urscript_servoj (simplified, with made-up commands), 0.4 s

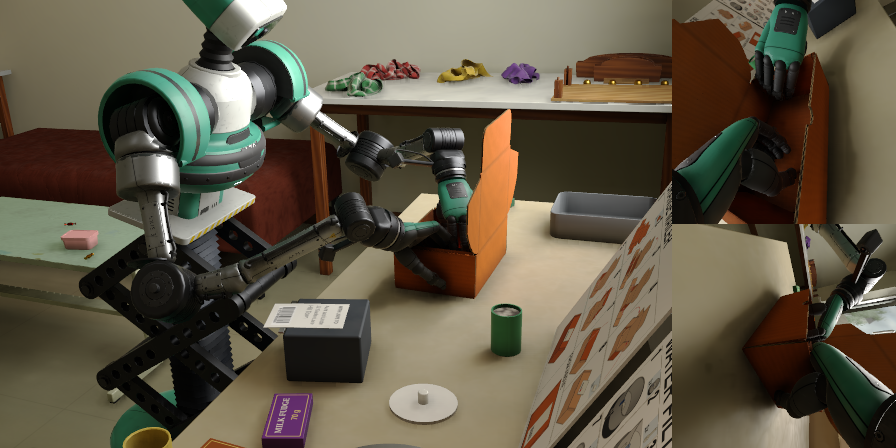R joints 33 30 -18 110 63 -64 -75, 571 -102 767, 60 12 -79, -3 99 13, 9, tips 12 33 124, 21 57 125, 4 59 124, -12 57 121, -27 58 109. L joints 56 29 -42 100 57 -75 -12, 552 42 758, 0 -1 -100, -54 84 -1, 22, tips 15 -29 124, 21 -66 125, 4 -66 125, -13 -66 121, -28 -68 109. Torso joints 138. Base. Camera 911 -1264 1311, -39 85 -34, 92 40 -6
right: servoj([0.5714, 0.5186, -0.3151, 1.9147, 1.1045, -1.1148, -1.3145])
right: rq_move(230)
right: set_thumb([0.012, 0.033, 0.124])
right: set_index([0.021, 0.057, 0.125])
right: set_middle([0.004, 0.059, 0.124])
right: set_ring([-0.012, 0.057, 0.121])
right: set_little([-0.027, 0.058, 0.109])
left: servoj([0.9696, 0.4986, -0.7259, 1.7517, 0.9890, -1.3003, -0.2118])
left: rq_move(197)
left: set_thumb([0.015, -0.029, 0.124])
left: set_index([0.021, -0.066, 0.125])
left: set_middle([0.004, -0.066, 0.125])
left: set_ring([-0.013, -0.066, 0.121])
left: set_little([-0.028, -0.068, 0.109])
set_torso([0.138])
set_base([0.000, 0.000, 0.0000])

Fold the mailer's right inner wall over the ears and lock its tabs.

right: servoj([0.5450, 0.5176, -0.3084, 1.8843, 1.1406, -1.0767, -1.4033])
right: rq_move(219)
right: set_thumb([0.012, 0.031, 0.124])
right: set_index([0.021, 0.059, 0.124])
right: set_middle([0.004, 0.062, 0.124])
right: set_ring([-0.012, 0.060, 0.121])
right: set_little([-0.027, 0.061, 0.109])
left: servoj([0.9588, 0.4966, -0.7307, 1.7388, 0.9856, -1.2851, -0.2211])
left: rq_move(185)
left: set_thumb([0.018, -0.024, 0.125])
set_torso([0.137])
set_base([0.000, 0.000, -0.0001])
